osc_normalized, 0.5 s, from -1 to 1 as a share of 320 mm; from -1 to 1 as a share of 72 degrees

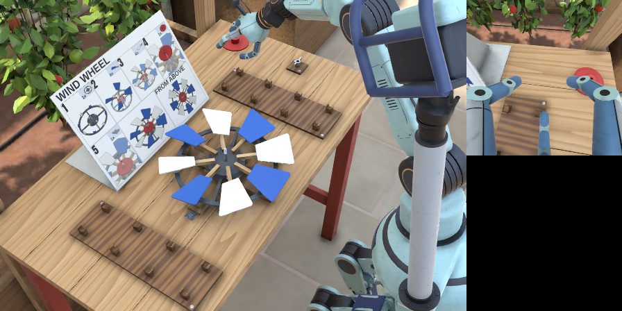R 658 -220 109, 67 9 -74, -27 -90 -35, 82, tips 0 -50 146, 42 25 146, -42 24 146. Base. Camera -113 916 1157, 37 -54 -75, -84 -55 -2

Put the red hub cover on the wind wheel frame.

[0.150, -0.270, -0.019, 0.415, -0.076, -0.418, -0.15, 0.000, 0.000, 0.000, 0.000, 0.000, 0.000, 0.000, 0.000, 0.000, 0.000, 0.000, 0.000]
